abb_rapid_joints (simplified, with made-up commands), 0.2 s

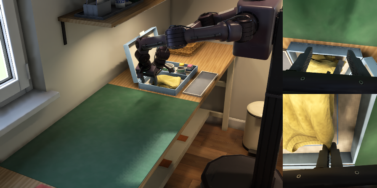R joints 70 -3 -93 46 -60 -32 132, 618 34 40, 38 -5 -92, 0 100 -6, 4. L joints 87 38 -110 75 -53 22 41, 568 167 100, 0 -40 -92, 100 1 -1, 71. Torso joints 786. Base. Camera -210 1775 954, 41 -79 -46, -89 -45 -2
T_ROB_R: MoveAbsJ [69.9,-3.5,-92.5,46.1,-60.2,-31.6,131.8], v10, fine, tool0;
T_ROB_R: g_MoveTo 3.7;
T_ROB_L: MoveAbsJ [87.4,38.5,-109.8,74.5,-53.3,22.0,41.4], v10, fine, tool0;
T_ROB_L: g_MoveTo 70.6;
Set_torso [786.0];
Set_base [0.0,0.0,0.0];

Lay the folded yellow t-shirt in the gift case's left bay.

T_ROB_R: MoveAbsJ [69.7,-4.3,-92.6,45.0,-59.9,-31.5,131.5], v30, fine, tool0;
T_ROB_R: g_MoveTo 0.0;
Set_base [0.1,0.2,0.0];
